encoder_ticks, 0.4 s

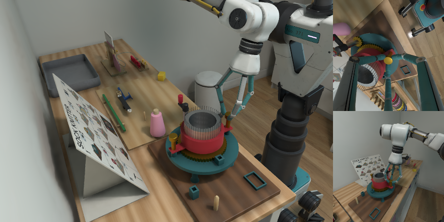R joints 125 25 -100 126 -81 80 166, 374 -3 161, 22 -1 -97, -38 92 -10, 20, tips 0 -16 199, 13 8 197, -15 8 200. Torso joints 254. Base. Camera 863 452 648, -41 -70 -58, -85 53 -5
3471,2333,911,3485,1127,2960,3941,20,0,-16,199,13,8,197,-15,8,200,254,0,0,2048

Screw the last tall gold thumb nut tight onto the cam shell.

3471,2332,911,3486,1123,2959,3941,27,0,-20,199,16,10,198,-19,9,200,254,0,0,2048
